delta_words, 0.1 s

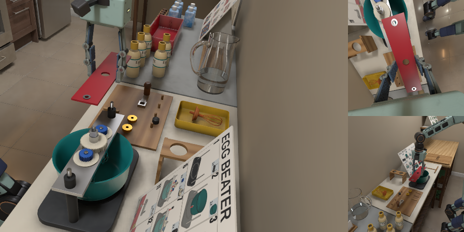R -115 343 617, 0 100 0, -99 0 16, 57. Base. Camera 1380, 9 59 80, 99 -15 0

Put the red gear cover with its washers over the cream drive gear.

R right 2 near 33 tipaway 0 close 9 B500500500
